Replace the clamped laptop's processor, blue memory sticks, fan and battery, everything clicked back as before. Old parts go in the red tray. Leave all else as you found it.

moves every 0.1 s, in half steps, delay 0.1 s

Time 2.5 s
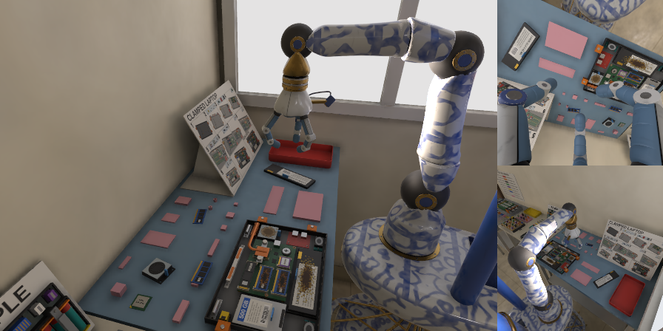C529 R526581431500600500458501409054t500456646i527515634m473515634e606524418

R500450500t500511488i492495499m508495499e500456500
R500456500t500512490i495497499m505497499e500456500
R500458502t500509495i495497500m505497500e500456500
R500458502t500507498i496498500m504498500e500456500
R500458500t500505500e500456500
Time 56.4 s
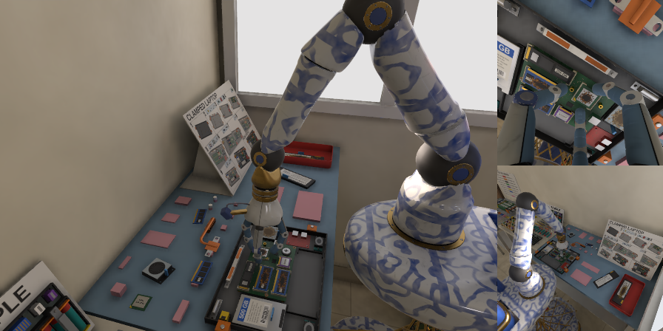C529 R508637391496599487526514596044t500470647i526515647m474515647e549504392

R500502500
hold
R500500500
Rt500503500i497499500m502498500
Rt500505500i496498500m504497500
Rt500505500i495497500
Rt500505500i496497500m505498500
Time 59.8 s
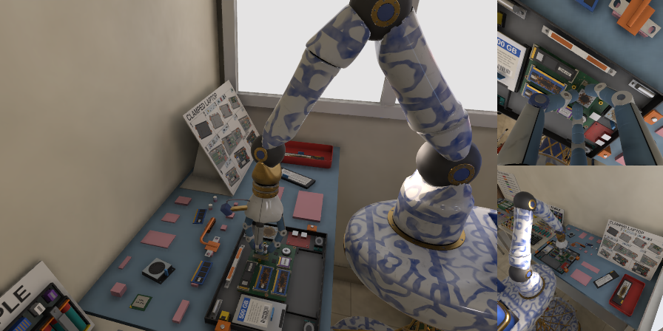C529 R507633391496599487526514596019t500488644i519506647m480506647e552502391

Rt500501500
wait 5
Rm512499496
hold
R504484507m512498496
R510458518
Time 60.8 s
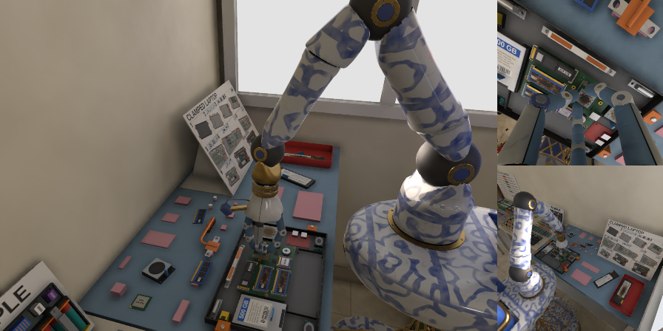C529 R507633391496599487526514596018t500489644i519506647m480506647e552502391

R521444545497500500500
R530450568
R522474552
hold
R500500500
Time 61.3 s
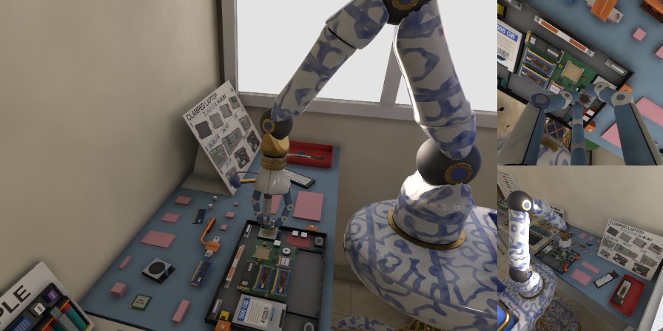C529 R512623403496599485526516595018t500489644i519506647m480506647e562497395

R500500500500500500500
hold
hold
hold
R528486562
R555474623498500501500
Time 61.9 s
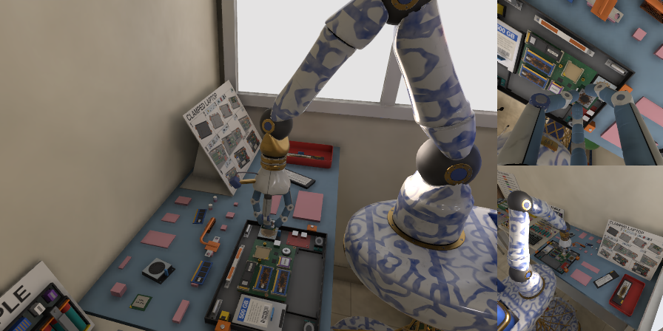C529 R512623402496599485526515595018t500489644i519506647m480506647e562497395

R563476640
R556486625497500500500
R553494617
R555496620499500498500
R554496619
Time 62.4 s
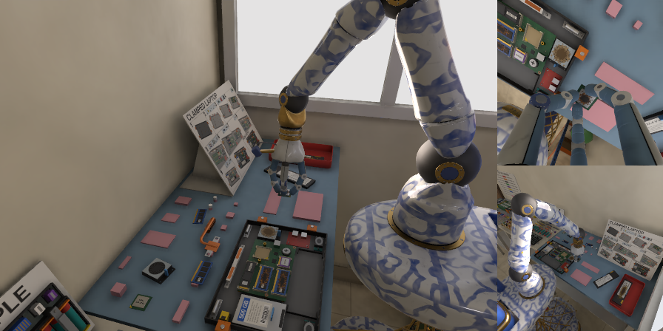C529 R527618434495598483526518595018t500489644i519506647m480506647e568496407

R553498617500500500500
R551500616498500501500
R553502615
R552504613500500500500
R550504611500500500500
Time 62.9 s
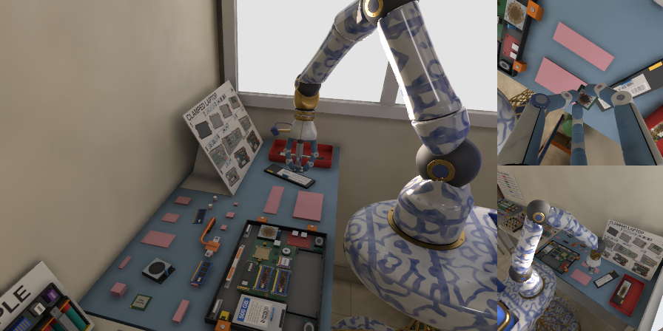C529 R541618465495598481526520594018t500489644i519506647m480506647e568502422

R549506607
R548508606500500500500
R547512604
R547516601498500501500
R543520597
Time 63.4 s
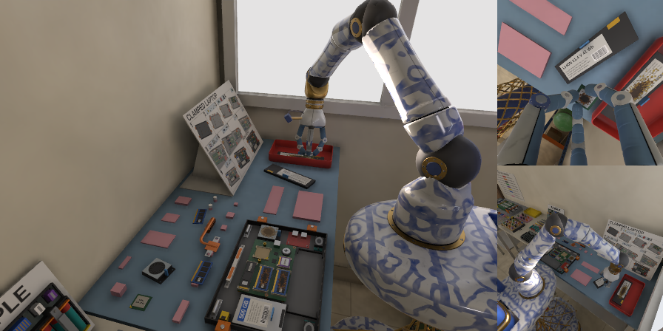C529 R554620494495598479526521594018t500489644i519506647m480506647e569513441

R541528591
R531542573500500500500
R523548553
R512534527
R504512507
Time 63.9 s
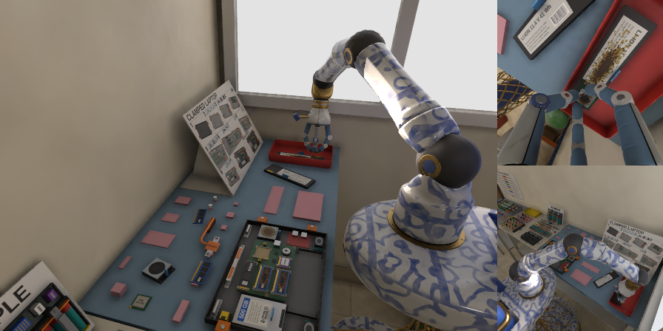C529 R564630516495597477526524594018t500489644i519506647m480506647e573533458

hold
R499500498500502500500
hold
hold
R500498500
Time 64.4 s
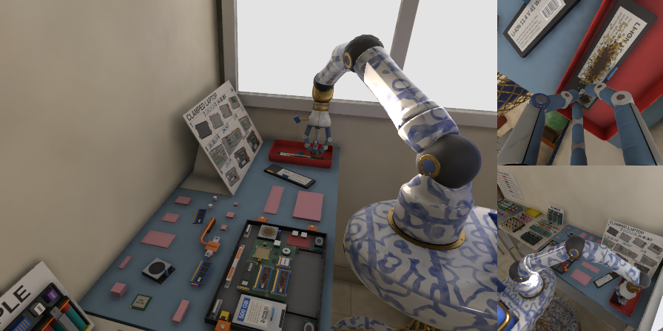C529 R564631516494597477527523594018t500489644i519506647m480506647e573533458

hold
hold
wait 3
R500516500
R500532500
R500532500
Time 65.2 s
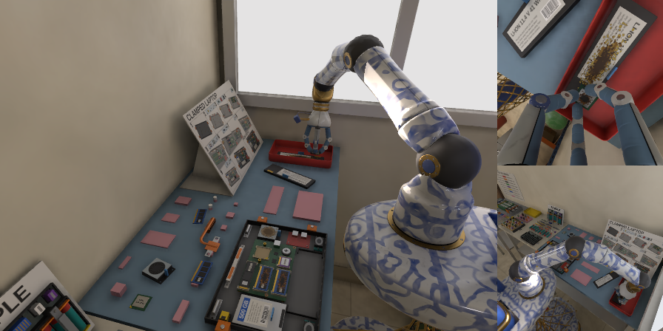C529 R564632516494597477527523594018t500489644i519506647m480506647e573533458

R500522500
R500512500
hold
Rt500501500i487498496m513499496
hold
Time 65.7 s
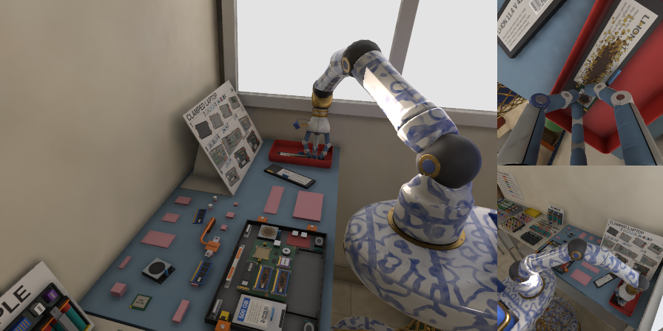C529 R564637517494597478526523594018t500490644i519505647m480506647e573536460

hold
Ri487498495m513499495
Rt500499500i489497495m511497495
Rt500493501i495501497m506501497
Rt500483502i505506499m497506499
Rt500480502i510509500m492509500
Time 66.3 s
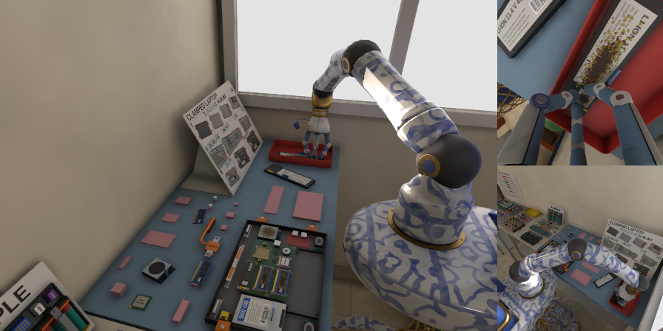C529 R564637517494597478526523594019t500488644i519505647m480505647e573536460

Ri510510501m491509501
Ri509510501m492510501
Ri507509501m493509501
Ri506508501m495508501
Ri505507501m495507501
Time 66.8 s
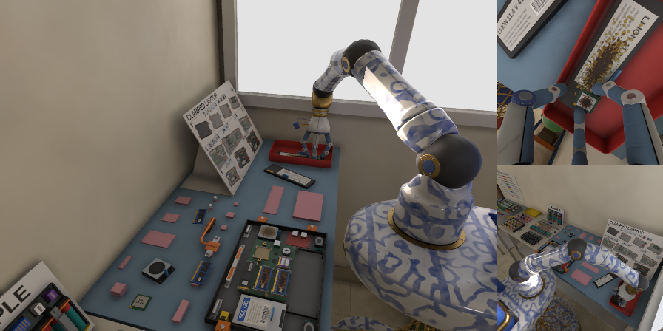C529 R564636516494597478526523594047t500468646i528515646m473515646e573536460

hold
Rm496505502
Ri503504502m497504502
hold
R501498502t500503500i500500501m500500501
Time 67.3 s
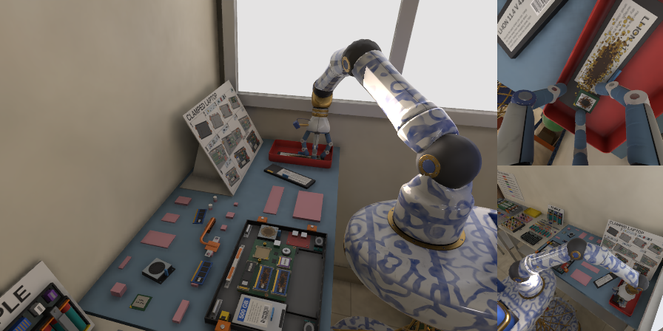C529 R564636516494597478526523594050t500468646i529518646m471517646e573536460

R501474502t500509501i494496501m506496501
R497448497500496500500t500507500i490493500m510493500
R490430485503484503500t500505500m506496500
R475430466502470506500t500503500m505497500
R450444440505456509500t500503499i497499499m503498499
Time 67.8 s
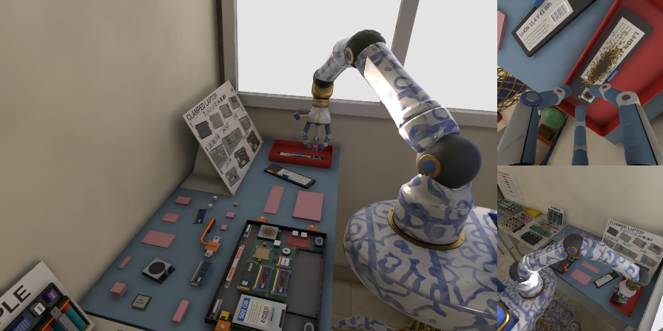C529 R562625515495598479519522596032t500476647i521512647m478513647e573530456

R431460417506446511500t500501500i499500500m501499500
R423472403506442511500i499500500m501499500
R421480401506444511500
R421486401506446508500
R421488401506446508500
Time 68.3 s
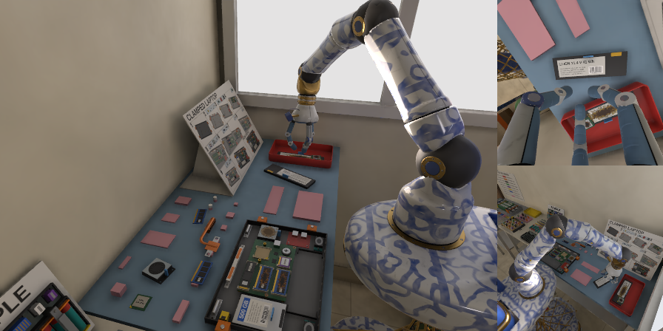C529 R542616489496598483464515592028t500478647i519511646m481511647e569510436

R420490400505448509500
R421492401504448507500
R421494401504448507500
R420496400505450506500
R420498400505450506500
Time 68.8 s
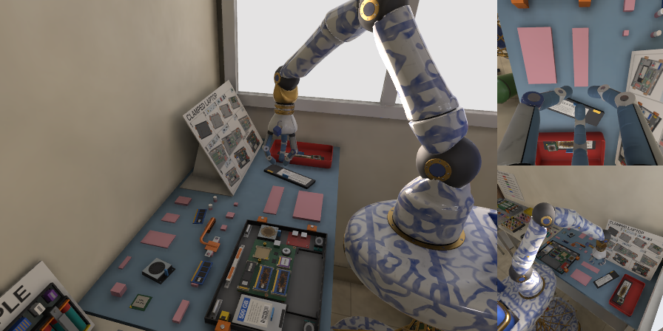C529 R523615465496599485428507569028t500478647i519511646m481511647e567504425

R421498401505450506500
R421498401504450507500
R423498400502452506500
R423500403504452505500
R423500403505450506500
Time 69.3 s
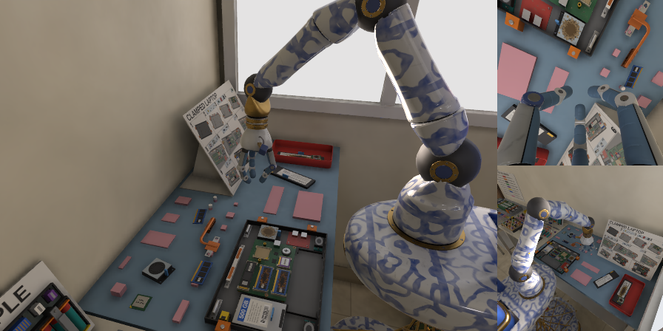C529 R500614436498599489403501525028t500478647i519511646m481511647e559503414

R423500403505450506500
R424502405504452505500
R425504406504452505500
R427504405504452505500
R428506406504450505500
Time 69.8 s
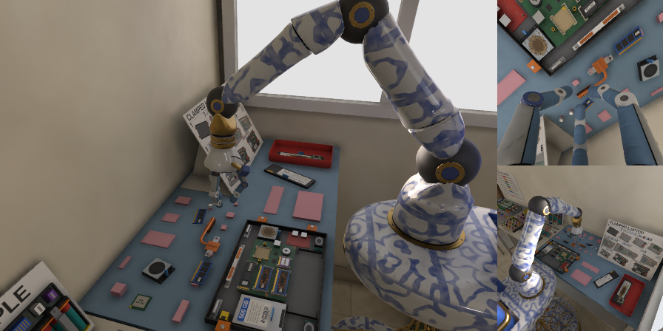C529 R480615411498600492402497480028t500478647i519511646m481511647e548508406

R428508409504450505500
R428510412504452505500
R432512414504452502500
R433516415504450502500
R433520415503450503500
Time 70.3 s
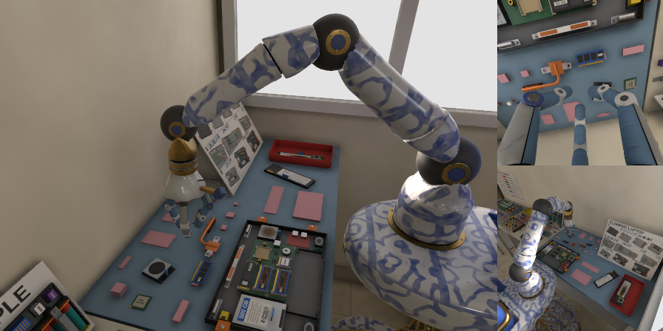C529 R461618387500600496422497438028t500478647i519511646m481511647e534520398

R435524418503450503500
R438528422504450502500
R442538426505448503500
R449548435503448503500
R461560452503452503500
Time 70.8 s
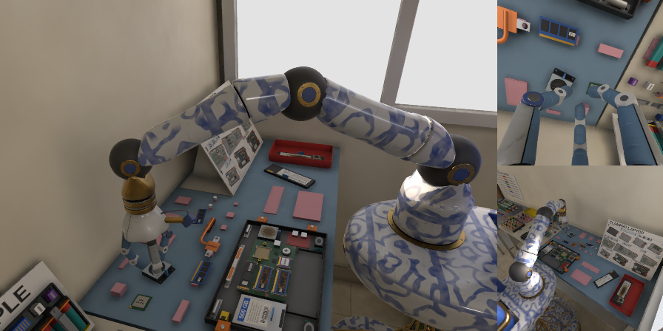C529 R446626369500600499455499411028t500478647i519511646m481511647e523537388

R473560470504460502500
R487536485501478502500
hold
hold
R500500500
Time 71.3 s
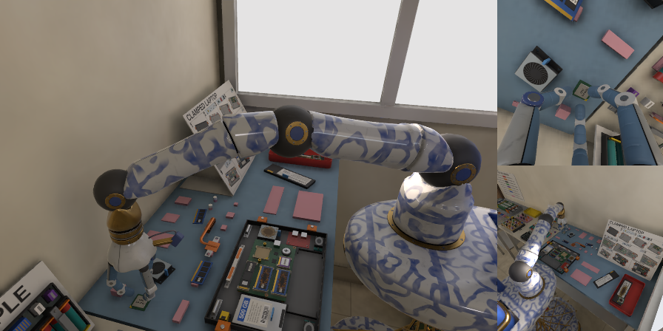C529 R442635363500600500477500403028t500478647i519511646m481511647e518552382

R500506500
R498518501
R497528503
R496528501
R498518501
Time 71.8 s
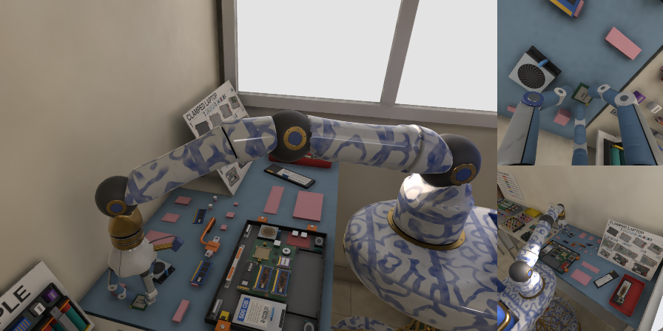C529 R441639363500600500476500403028t500478647i519511646m481511647e518555382

R500510500
hold
R500504500502498499500
hold
hold
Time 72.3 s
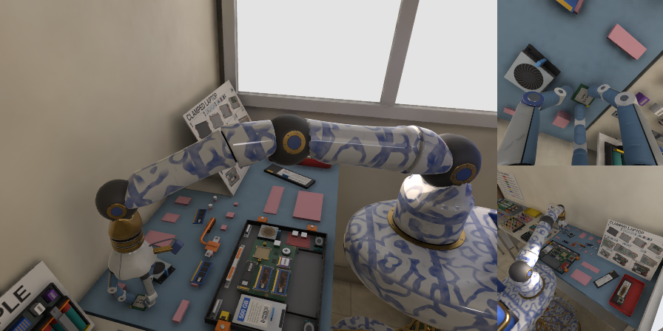C529 R441641363500600500477500403028t500478647i519511646m481511646e517557381

Rt500504500i497498500m503499500
Rt500505500m504498500
Rt500505500i496498500
R501506502t500505500i501500500m504498500
Rt500505500m504498500
Rt500505500i501501500m500501500
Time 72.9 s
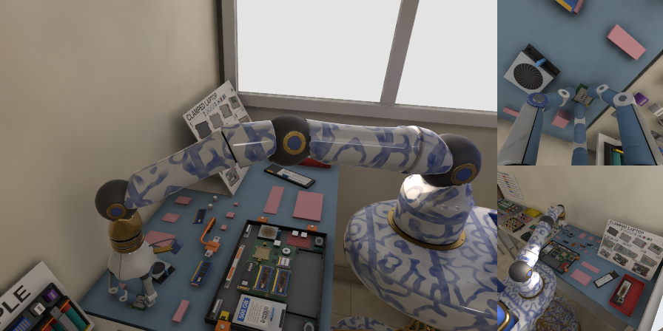C529 R441640363500600500477500403020t500485647i518510646m484509647e517557381

Rt500505500
Rt500505500m499500500
Rt500505500
Rt500505500
Rt500502498i498499499m502498499
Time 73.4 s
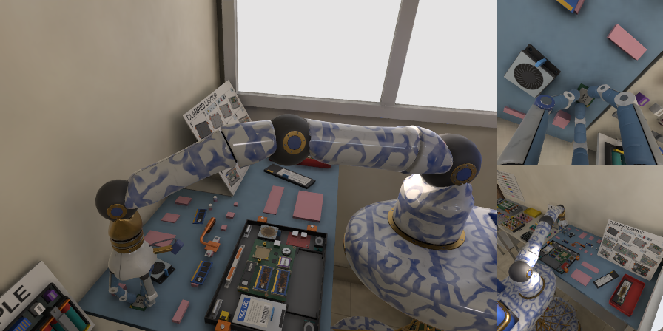C529 R441641363500600500477500403016t500491647i519511646m484510646e517557381

Rt500505496i493496497m507495497
Rt500505496i493495497
Rt500506497i492495497m508495497
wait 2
R501490502
R501480502
R500480500
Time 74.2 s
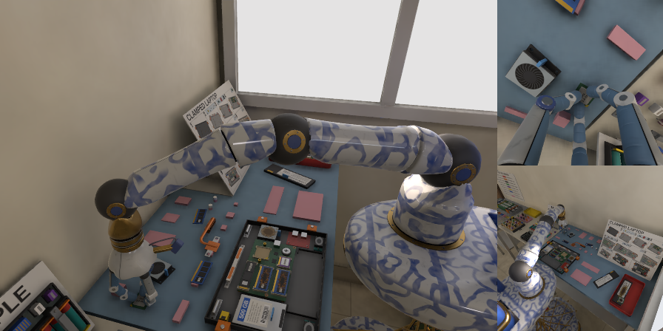C529 R441639363500600500477500403013t500494645i518509646m484508646e517556381

hold
hold
hold
R514472507500482500500
R530448514499460498500
R556442527499446498500
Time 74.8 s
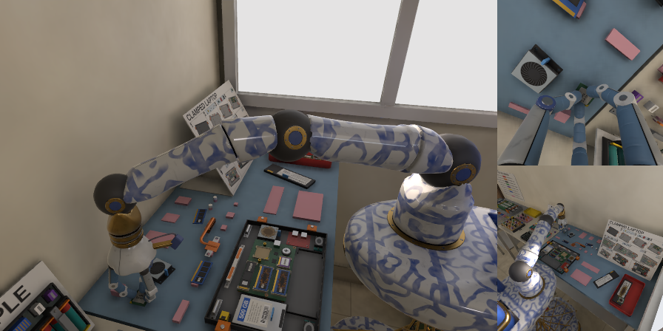C529 R443634364500600500486500401013t500494645i518509646m484508646e519547384

R576456536499440498500
R590470543499440498500
R594480545499442498500
R595490546497444497500
R595494546497448497500
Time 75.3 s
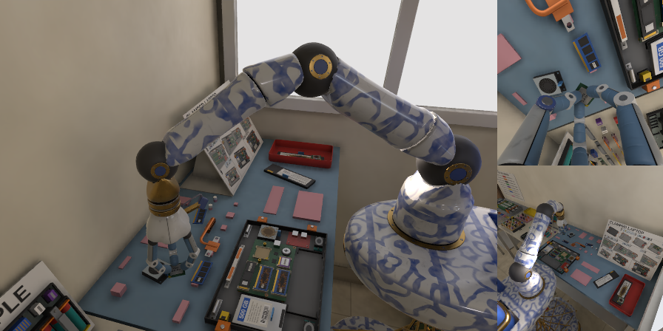C529 R461626373501600500534499406013t500494645i518509646m484508646e530526396

R594498545499450496500
R591502544499450498500
R591504544499450498500
R591506544497450497500
R587512543497448497500
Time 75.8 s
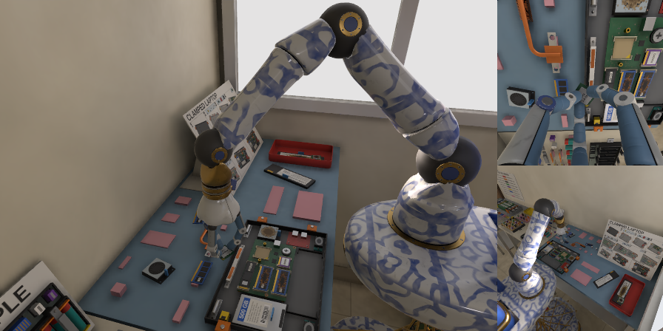C529 R489625386502600499576498435013t500494645i518509646m484508646e547510410

R580520540497448497500
R565532532497450497500
R546538522499456498500
R525528511499474498500
hold
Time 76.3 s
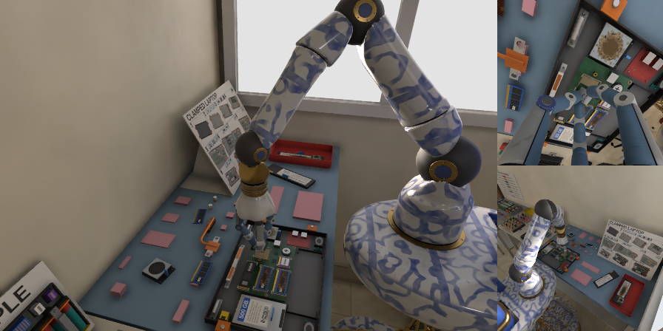C529 R506633394504600498596495473013t500494645i518509646m484508646e552509418

hold
R500498500500500500500
hold
R500502500
R500518500501500502500
R500530500503500503500
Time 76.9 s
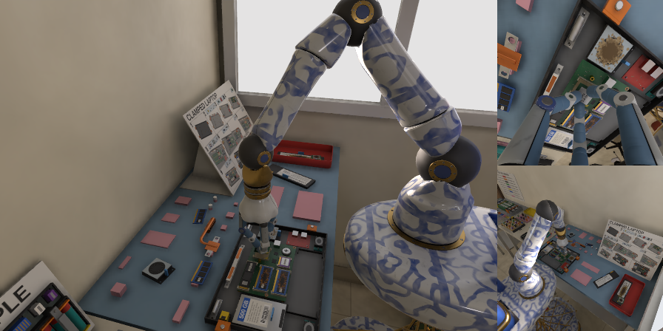C529 R506635394504600498597495475013t500494645i518509646m484508646e551510418

R500522500
hold
hold
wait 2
R500508500
R500514500
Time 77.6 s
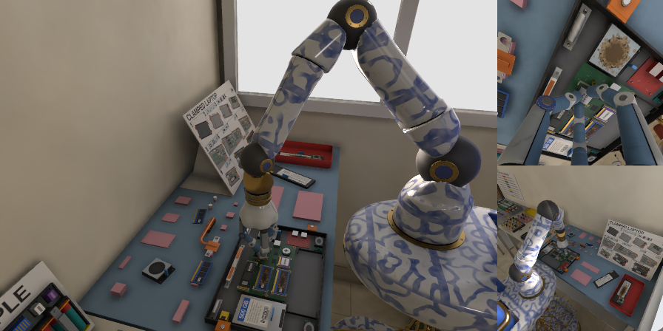C529 R506637394503600499597497475013t500495645i518509646m484507646e549511417

R500522500
R500526500
R501526502
hold
hold
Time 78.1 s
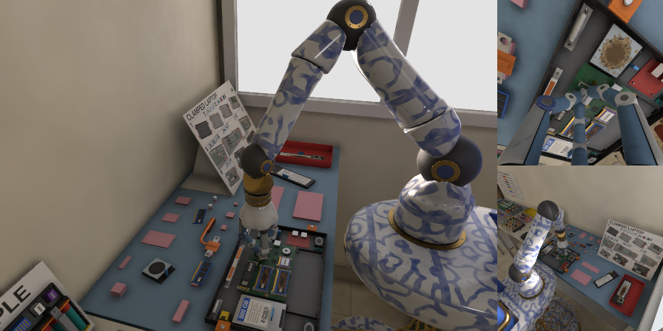C529 R506638394503600499597497475013t500495644i519510645m484508645e549511417

R503518500
R503510500
R503502500
R501496502
R500496500
R500496500
hold
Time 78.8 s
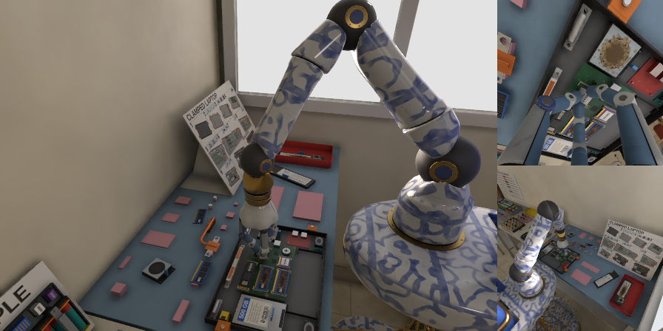C529 R506638394503600499597496475013t500495645i518509646m484507646e550511417

Rm508498496
R500496500
R500488500t500498499i494498497m505499497
R500482500t500490501i498500499m501502499
Rt500484502i503503501m495504501
Rt500486502m493504502
R500500500i503502502
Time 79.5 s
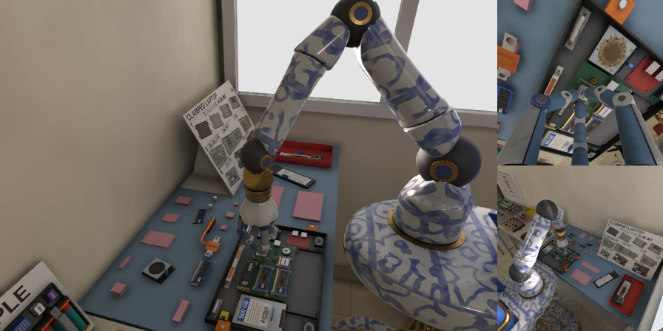C529 R506635394503600499597497475017t500486646i516509645m486508645e551509417

hold
R503496500500502500500t500497500i503502501m497502501
R502484499503512500500t500497500i503502500
R503472495503528500500
R510472484506552501500
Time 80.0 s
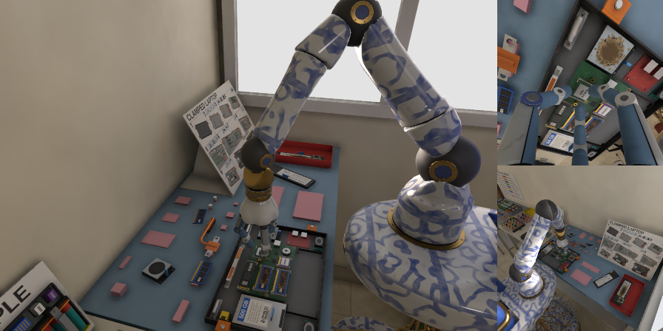C529 R506633394503600500595497469032t500476647i521512647m479512647e553507415

R518480472508572501500
R524488462511582501500
R527492457511584501500
R530496455510584502500
R532500453509586505500
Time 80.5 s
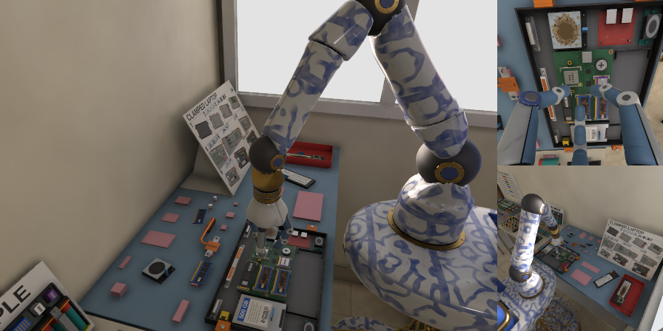C529 R512629386503600506554504416033t500475647i522513647m479512647e556501399

R531504456511586507500
R527508460511582507500
R519514469511574507500
R512518480508560506500
R508512491504536505500
